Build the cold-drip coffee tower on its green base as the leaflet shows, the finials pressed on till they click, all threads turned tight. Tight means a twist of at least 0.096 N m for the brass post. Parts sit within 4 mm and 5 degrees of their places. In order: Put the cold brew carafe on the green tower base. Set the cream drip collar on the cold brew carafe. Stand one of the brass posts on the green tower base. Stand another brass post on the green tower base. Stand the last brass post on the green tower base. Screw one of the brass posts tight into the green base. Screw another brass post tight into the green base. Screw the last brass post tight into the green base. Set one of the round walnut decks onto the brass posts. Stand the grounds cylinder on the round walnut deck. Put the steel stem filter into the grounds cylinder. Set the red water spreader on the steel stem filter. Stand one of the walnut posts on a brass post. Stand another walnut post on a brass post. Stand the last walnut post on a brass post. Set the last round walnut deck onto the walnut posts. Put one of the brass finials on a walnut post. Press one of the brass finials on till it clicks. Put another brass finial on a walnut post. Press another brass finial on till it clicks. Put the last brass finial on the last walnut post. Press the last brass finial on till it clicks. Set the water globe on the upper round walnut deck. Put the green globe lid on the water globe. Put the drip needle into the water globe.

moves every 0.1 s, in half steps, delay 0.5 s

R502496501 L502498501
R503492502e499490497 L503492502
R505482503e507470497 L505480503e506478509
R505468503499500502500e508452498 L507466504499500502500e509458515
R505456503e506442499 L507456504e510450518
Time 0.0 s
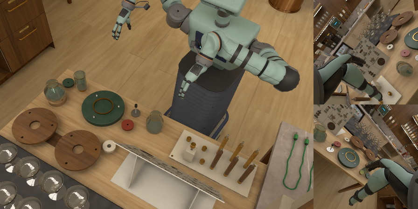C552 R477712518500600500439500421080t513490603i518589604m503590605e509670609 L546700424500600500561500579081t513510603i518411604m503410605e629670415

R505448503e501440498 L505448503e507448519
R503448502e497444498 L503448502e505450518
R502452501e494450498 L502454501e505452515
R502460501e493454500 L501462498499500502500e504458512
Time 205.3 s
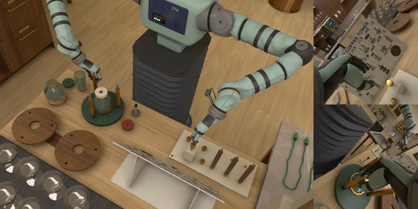C552 R446742470500600500593500464014t512524605i518551606m503551605e405666538 L557722384500600500570500572030t510482604i517439606m503439605e637652429

R499498502500522500500t503524491m501493496
R499498502502562501500t502522492i499485494
R501498503502582501500t503523491i499484493m500492497
R501498503500580500500t506525489i498482492m500490496
R503498502498574499500t509529486i497481490m500488494e501508532
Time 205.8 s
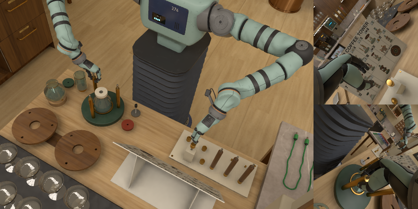C552 R446743470500600500593500464011t513525604i518550605m503548605e405666538 L557722384500600500570500572030t510482604i517439606m503439605e637652429

R503498502498578499500i497481491e505556551
R500496500500588500500t513529487i497483492
R497496501499594502500t517529487i498485493m502487494
R497496498498598503500
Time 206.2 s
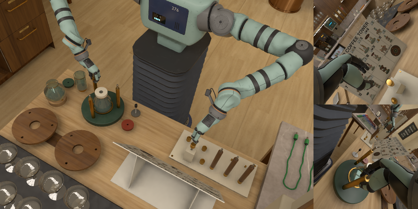C552 R446743470500600501568501427008t508527604i520548605m503549605e405662542 L557722384500600500570500572030t510482604i517439606m503439605e637652429

R498496499499600502500t520526487i496486492m502486492
R496494500499598502500t523525488m501484492
R496494500498568503500t526526487i496485492m501480490
R497492501500528504500t517523490i496487494m502484494
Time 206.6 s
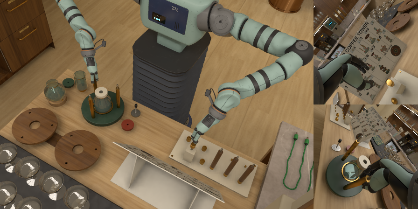C552 R447743470501600502512502401004t501530602i520544604m502550605e406670550 L557722384500600500570500572030t510482604i517439606m503439605e637652429

hold
hold
R493492503503496502500t516521492i497487492m502486494
R493492503503488502500t509510498i499495497m501492497
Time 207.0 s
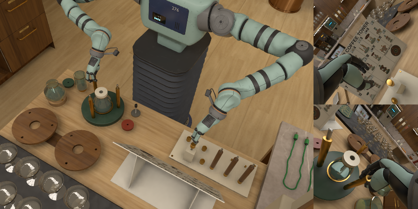C552 R447743469502600500444501417000t498536600i520540602m501550605e409687546 L557722383500600500570500572030t510482604i517439606m503439605e637652429

R495494504501456503500t501500500i501501500m500501500
R495494504501430503500t501500500i501502500
R493492503501450503500t501499499i500503500m500502499
R494494501500482500500t501499500i500502500m500502500
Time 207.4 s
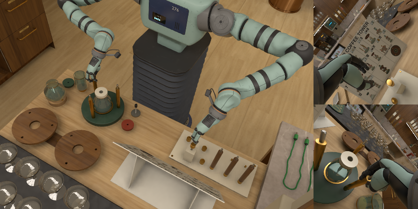C552 R447743469501600499439500421000t495536599i519539603m502551607e411690544 L557722383500600500570500572030t510482604i517439606m503439605e637652429

Rt501497500i500503500m500504500
Rt508488503i500513501m501507499
Rt513484504i498518501
Rt515484504i497519500m501504499
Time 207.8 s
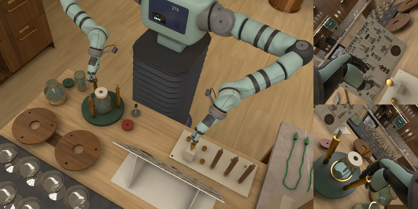C552 R447743470501600500469500405000t495534600i520542604m502553607e408683549 L557722384500600500570500572030t510482604i517439606m503439605e637652429

Rt512493502i498508500
R501488503t506498501
R501458503t502495501i500504501m501506500
R501432498t501490501i500510501m501512500
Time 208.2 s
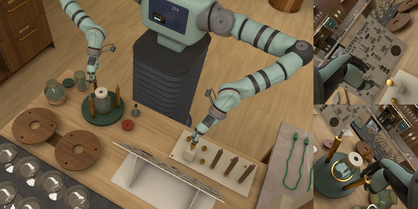C552 R446742469501600500472500404013t499528601i520550604m502558606e408681550 L557722383500600500570500572030t510482604i517439606m503439605e637652428

R502422489502502501500t500485500i500515500m501516499
R502426475502508501500t500482500i500517500m500518500
R504448446500518500500t500481499i500517499m500518500
R505470418500526500500i500513499m500514500
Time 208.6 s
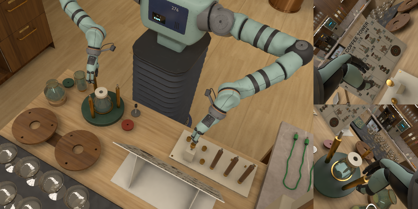C552 R446740470501600500472500404031t512517604i518562605m503560606e408680550 L557722384500600500570500572030t510482604i517439606m503439605e637652429

R504484401499530502500e517520385
R506494394499532502500
R506498394499534502500t500498500
R505504399499532502500
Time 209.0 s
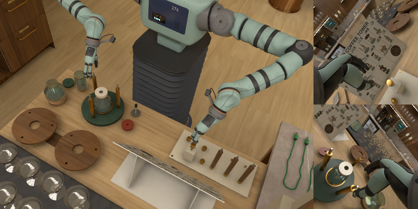C552 R446725465500600500468500405066t512500605i518579606m503579606e406672546 L557722384500600500570500572030t510482604i517439606m503439605e637652428

R505520411499528502500
R503542421497526501500
R502564430497524501500
R501578435497522501500
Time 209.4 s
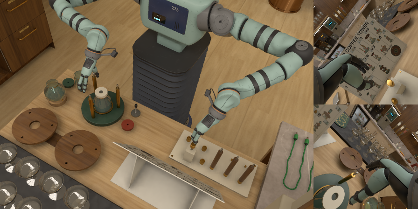C552 R447723442500600501447501415080t512490603i518589604m504589605e409676522 L557722383500600500570500572030t510482604i517439606m503439605e637652428

R500586436496520502500
R502586437496520502500
R502586437497520501500
R501582443497518501500
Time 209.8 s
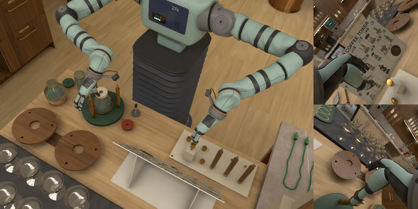C552 R448729422500600501430501429080t512489603i518589604m504590605e419681502 L557722384500600500570500572030t510482604i517439606m503439605e637652429

R499572464496512502500
R499554483498506503500
R498528496
R496508502497500501500
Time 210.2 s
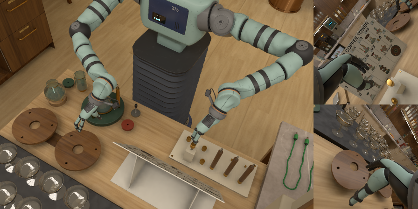C552 R449748407500600502419501441080t512489603i518589604m504590605e434690490 L557722384500600500570500572030t510482604i517439606m503439605e637652429

hold
hold
hold
R503510502498500499500
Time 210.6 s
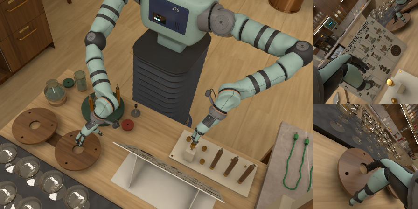C552 R449762399500600502414501448080t512489603i518589604m504590605e451695481 L557722383500600500570500572030t510482604i517439606m503439605e637652429

R504524500
R502526501
R501520503
R500510504
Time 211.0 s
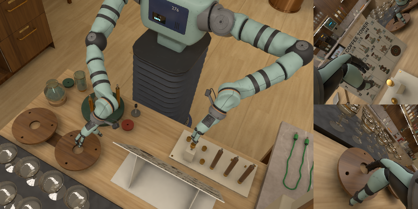C552 R448763399499600501414500448080t512489603i518589604m504590605e451695481 L557722384500600500570500572030t510482604i517439606m503439605e637652429

hold
R500498504498502499500
R498498503
R498498503500500500500
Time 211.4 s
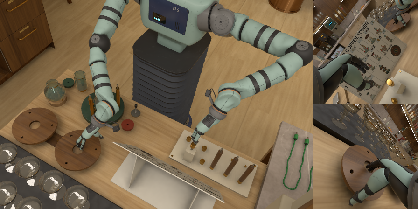C552 R449768399500600501414500448080t512489603i518589604m504590605e455697480 L557722384500600500570500572030t510482604i517439606m503439605e637652429

Rt500507501i499497501m500497500
Rt500509501i499495501m500495500
Rt500509501
Rt500506500i500495500m500494500
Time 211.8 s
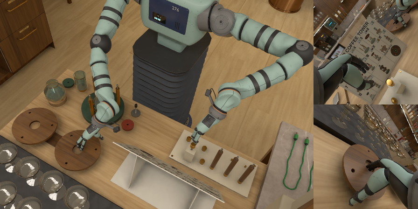C552 R449769399500600500414500449080t512489603i518589604m504590605e456697480 L557722384500600500570500572030t510482604i517439606m503439605e637652429

Rt500501500i500495500m500494500
Ri500495500m500494500
Ri500501500m500494500
Rm500494500
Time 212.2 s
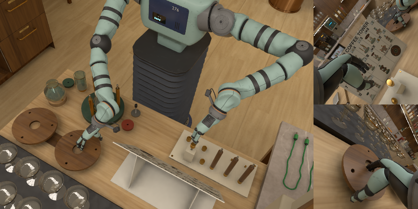C552 R449769399499600500414499449078t513496604i517585605m504588605e456697480 L557722384500600500570500572030t510482604i517439606m503439605e637652429

Rt500509501i500495501m500497501
Rt501523501i500485501m500493501
Rt502535497i500477500m500488500
Rt502538496i500475500m500486500
Rt502537495i500476499m500486500
hold
Ri500475499m499486500
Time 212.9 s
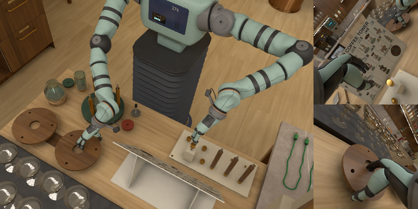C552 R449769399500600500414500449072t513497604i517582605m504583604e456697480 L557722384500600500570500572030t510482604i517439606m503439605e637652429

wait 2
R498468506500496500500e469486504
R499436513500492500500e436476514
R497418524501480498500
R495410535501468498500
R495410542500464500500
R495414542500464500500
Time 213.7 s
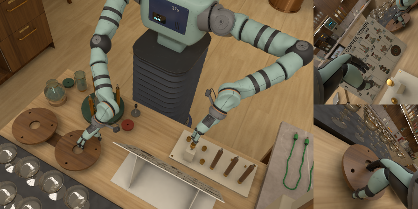C552 R449769399500600500414499449068t513501605i517580605m504582605e456697480 L557722384500600500570500572030t510482604i517439606m503439605e637652429

R496416540500464500500e436456540
R494418539500464500500e442450539
R494420539500462500500
R496424540500462500500
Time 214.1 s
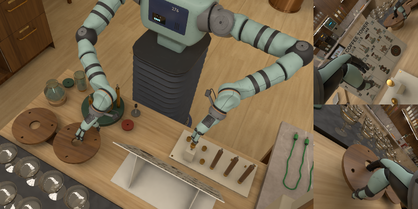C552 R448754403500600500423500436068t513500605i517580605m504582605e438692487 L557722383500600500570500572030t510482604i517439606m503439605e637652429

R495438542500464500500
R493458541501464498500
R494476539501464498500
R496488540500464500500
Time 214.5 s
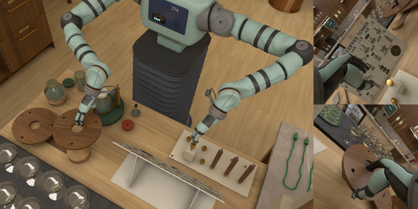C552 R447736412500600499443499418068t513500605i517580605m504582605e424683497 L557722384500600500570500572030t510482604i517439606m503439605e637652429

R496492540500464500500
R494494539500462500500
R494494539500462500500
R496494540500464500500
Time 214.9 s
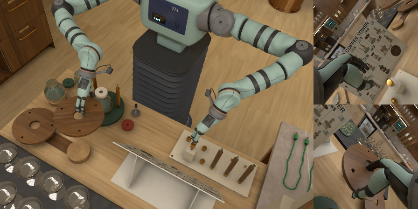C552 R446724420500600500468500405068t513500605i517580605m504582605e415675507 L557722384500600500570500572030t510482604i517439606m503439605e637652429

R496496540498464499500
R494496539498464499500
R496494540500464500500
R496496540500464500500
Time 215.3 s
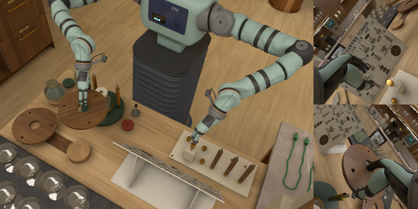C552 R445723429500600500496500400068t513500605i517580605m504582605e410673517 L557722384500600500570500572030t510482604i517439606m503439605e637652429

R494496539498464499500
R494496539498464499500
R496496540500462500500
R496494540500462500500
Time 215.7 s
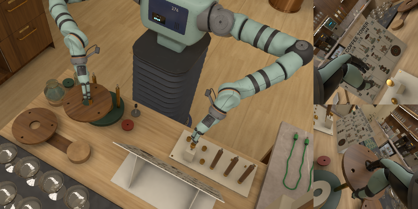C552 R444723437500600500524500403068t513500605i517580605m504582605e407671526 L557722384500600500570500572030t510482604i517439606m503439605e637652429

R494496539500464500500
R494496539501464498500
R496498540501464498500t500536495
R497502538500464500500
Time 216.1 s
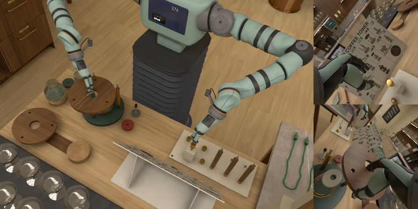C552 R443723445500600500550500413068t513500605i517580605m504582605e406670533 L557722384500600500570500572030t510482604i517439606m503439605e637652429

R497514534500470500500
R498522525500476500500
R499514513
hold
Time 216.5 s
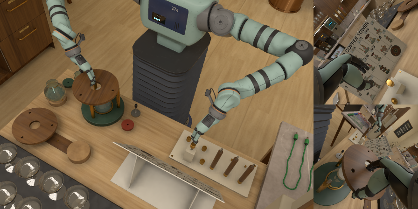C552 R442723454500600500572500431068t513500605i517580605m504582605e405669538 L557722384500600500570500572030t510482604i517439606m503439605e637652429

R501496503t503537495
hold
R502496504499500497500
hold
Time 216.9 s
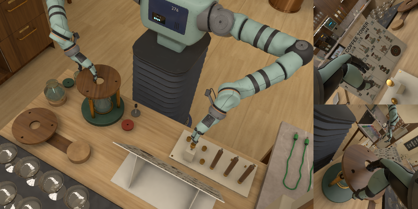C552 R442726461500600500586500449068t511500604i517580605m504582605e405671541 L557722384500600500570500572030t510482604i517439606m503439605e637652429

R503500502498500499500
R506506502
R506506502497502498500
R504502500
hold
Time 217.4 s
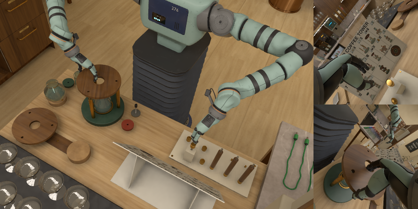C552 R442727461500600500587500450068t512500604i517580605m504582605e405672541 L557722384500600500570500572030t510482604i517439606m503439605e637652429

R501496503t504537495
hold
R501498503
R499500502
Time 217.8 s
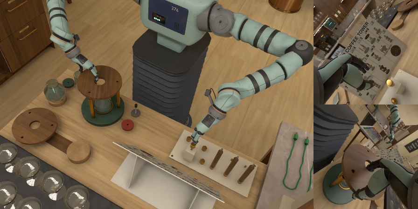C552 R442728461501600499586499449068t512500604i517580605m504582605e406673541 L557722384500600500570500572030t510482604i517439606m503439605e637652429

R499502502
R501504503
R501506503
R501508503
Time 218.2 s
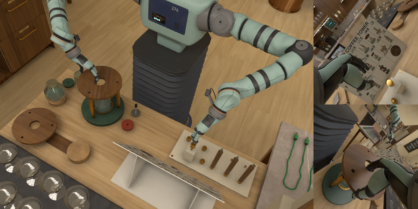C552 R443729461501600499586499449068t513500605i517580605m504582605e406673541 L557722384500600500570500572030t510482604i517439606m503439605e637652429

R501504503
R501500503
hold
hold
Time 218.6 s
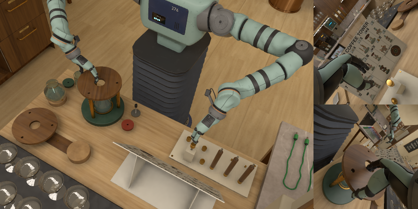C552 R442730461501600499586499449068t513500605i517580605m504582605e406674541 L557722384500600500570500572030t510482604i517439606m503439605e637652429

R501508503
R501520503
R501520503
R501512503
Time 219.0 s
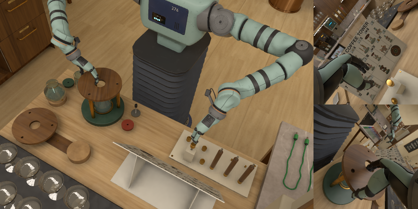C552 R442732461501600499586499449068t513500605i517580605m504582605e406675541 L557722384500600500570500572030t510482604i517439606m503439605e637652429

R501504503
hold
hold
Rt498513501i500496501m500507500
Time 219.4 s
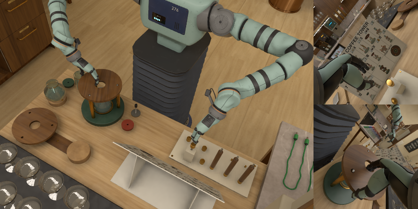C552 R442734461501600499586499450068t513500605i517580605m504582605e406676541 L557722384500600500570500572030t510482604i517439606m503439605e637652429

Rt494489498i500503500m500514498
Rt494492499i500502500m500517496
R502498501m500514497
Rt497488495i500500501m500502500
Rt499490496m500496502
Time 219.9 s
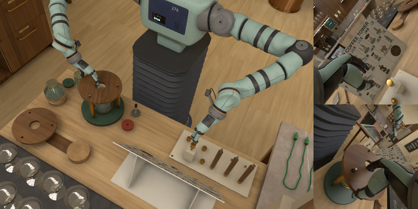C552 R442736461501600499586499449068t513500605i517580605m504582605e406678541 L557722384500600500570500572030t510482604i517439606m503439605e637652429

Rt500493497i500504499m500493502
R501498503502500501500t501499500i501507498
Rt501502501
Rt501503502
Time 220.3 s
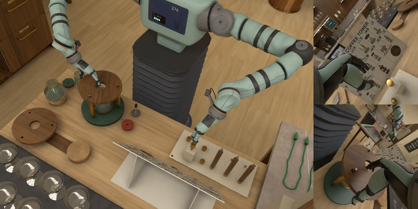C552 R442736461501600499586498449080t507492604i517583605m504598603e407678541 L557722384500600500570500572030t510482604i517439606m503439605e637652429

Rt500503501i500502499
Rt500503501m499500500
R499494502t505506503i500496502m499494501
R498472503t505507503i500494501m499492501
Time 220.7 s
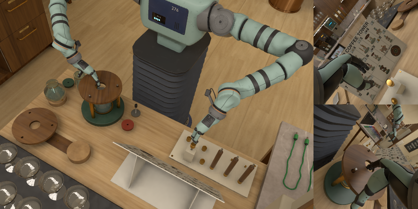C552 R442736461501600499586499449080t507484600i517586605m504593604e406678541 L557722384500600500570500572030t510482604i517439606m503439605e637652429

R496450510t505507502
R485446524t502505501i500496500m500495500
R471452541t501505501i500498501m500499500
R460464560500498500500t500512501i500493501m500497500
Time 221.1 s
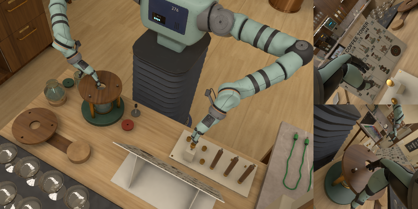C552 R442736461501600500586499449080t507487602i518589604m504593605e406678541 L557722384500600500570500572030t510482604i517439606m503439605e637652429

R450476570t500500499i501500500m500498500
R450494570500498500500t500498499i500501499e508460562
R457514563t500494499
R469538544503498499500
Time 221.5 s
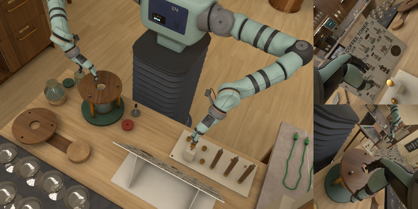C552 R441728464501600499586499449076t512495605i518583605m503585605e405672544 L557722384500600500570500572030t510482604i517439606m503439605e637652429

R480560528
R488578516
R494586510
R498572506
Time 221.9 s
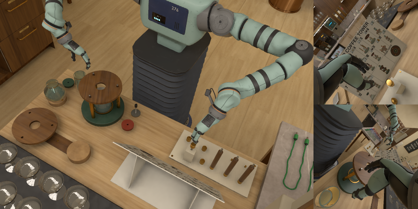C552 R431723478500600499587499450070t513499605i518581606m503583605e406663558 L557722384500600500570500572030t510482604i517439606m503439605e637652429

R500552504
R501526503
hold
hold
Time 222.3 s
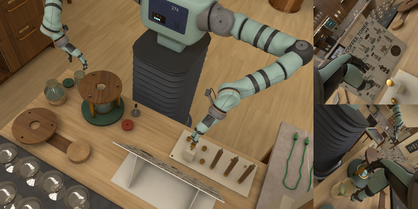C552 R426736485501600500587499451074t512496604i518582605m503582605e407667561 L557722384500600500570500572030t510482604i517439606m503439605e637652428

hold
hold
hold
R502496501
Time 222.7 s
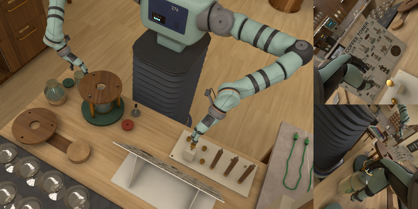C552 R425749486501600500587499451074t512496604i518582605m503582605e408675560 L557722384500600500570500572030t510482604i517439606m503439605e637652429

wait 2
R502514501499498502500
R502530501
R502532501
R499526502
R501514503
hold
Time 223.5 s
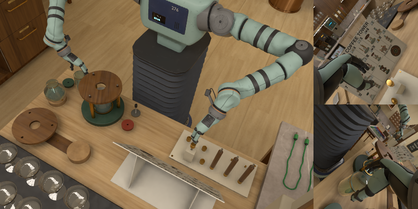C552 R425749485501600500587499451074t512496604i518582605m503582605e408674560 L557722384500600500570500572030t510482604i517439606m503439605e637652429

R502498501
hold
Rt500503500i500496500m500497500
Rt500506500i500494500m500495500
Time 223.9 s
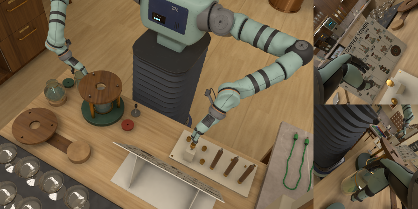C552 R425756485500600500588500452074t512496604i518582605m503582605e409679559 L557722384500600500570500572030t510482604i517439606m503439605e637652429

Ri500494500
Rt500505500i500494500m500495500
Rt500505500i500494500m500495500
Rt500505500i500494500m500495500
Rt500505500i500494500m500495500
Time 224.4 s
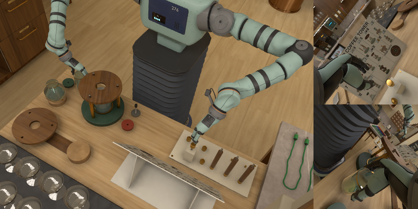C552 R425757485500600500588500452070t513497604i518580605m503581605e409680559 L557722384500600500570500572030t510482604i517439606m503439605e637652429

Rt500501500i500495500m500495500
Ri500500501m500495500
Rm500495500
Rt500502500i500499500m501500500
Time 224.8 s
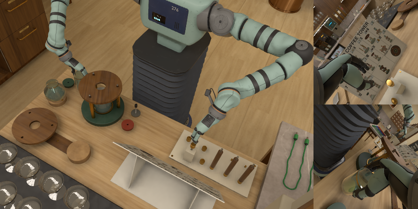C552 R425757485500600500588500452057t513504604i518573605m503575605e409680559 L557722384500600500570500572030t510482604i517439606m503439605e637652429

Rt500511500i500493499m500498499
Rt501519499i500488499m500495499
Rt501523498i500486499m500493499
Rm500493499
